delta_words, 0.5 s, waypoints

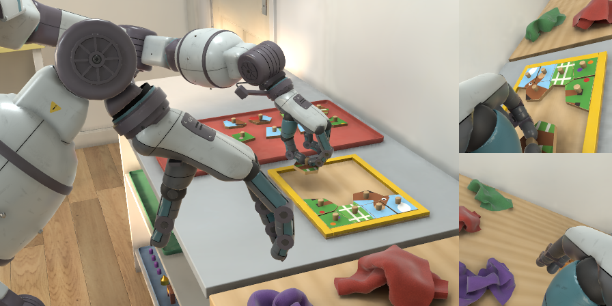R -30 391 636, 0 100 0, 99 0 -12, 119, tips 21 -14 152, 30 130 154, 6 130 155. L 152 604 1276, 4 100 -2, -86 4 51, 0, tips 24 -44 133, 27 -71 135, 9 -56 79. Base. Camera 654, -2 41 91, 100 4 0

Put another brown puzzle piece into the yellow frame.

R right 0 tipaway 0 L right 55 down 11 near 80 ccw 1 tipright 1t501492497i501508496m500500500
